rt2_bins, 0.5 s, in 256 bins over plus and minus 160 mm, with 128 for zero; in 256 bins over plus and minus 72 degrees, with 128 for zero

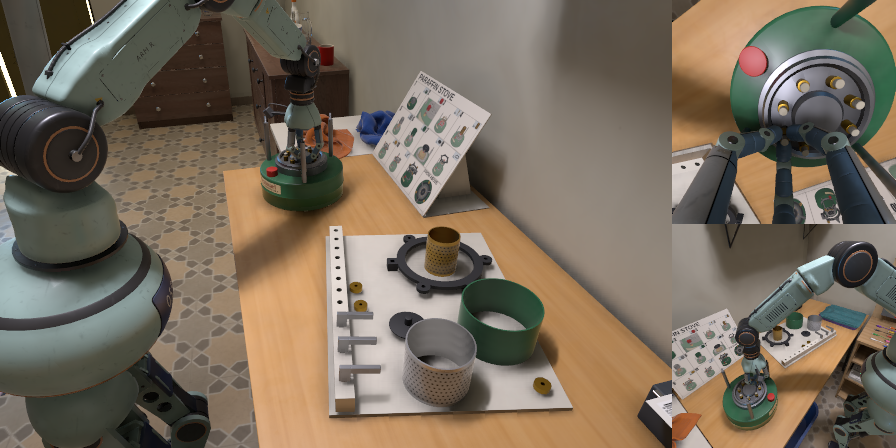R 442 415 129, -1 1 -100, 85 53 0, 6, tips 0 -11 145, 10 6 146, -9 5 145. Base. Camera 228 -729 644, 21 82 -53, 97 -26 -1

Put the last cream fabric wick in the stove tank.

0 128 128 128 128 128 128 241 128 110 138 151 141 145 106 140 144 128 128 128
